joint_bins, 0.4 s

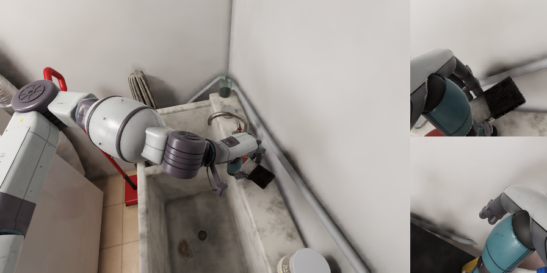R joints 1 134 64 99 107 -81 48, 660 -212 585, 0 0 -100, 100 0 0, 119, tips 21 -14 152, 30 130 154, 6 130 155. L joints -11 91 45 130 47 -69 82, 646 450 214, 31 -6 -95, -84 -49 -24, 46, tips 22 -25 153, 30 -91 154, 6 -91 154. Torso joints 422. Camera 483 192 764, 9 58 -81, 98 -21 -4

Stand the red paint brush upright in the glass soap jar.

128 128 128 128 128 128 128 255 128 128 128 128 128 128 128 128 128 141 104 143 120 116 109 143 67 128 128 128 128 128 128 128 128 128 128
